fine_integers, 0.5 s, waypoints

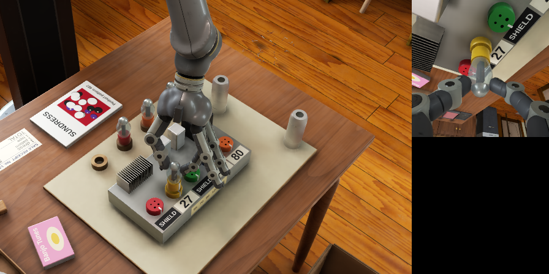R 745 -52 159, 27 -34 -90, 79 61 1, 21, tips 0 -23 175, 30 105 172, 0 21 177, -30 103 173. Camera 1353 -516 1131, -49 44 -75, 60 79 7
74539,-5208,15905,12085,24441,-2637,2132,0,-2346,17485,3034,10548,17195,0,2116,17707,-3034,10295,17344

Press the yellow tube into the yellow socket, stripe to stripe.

74578,-5194,14872,12071,24440,-2630,683,0,316,16303,3034,10814,17015,0,-1909,15529,-3034,10848,17032
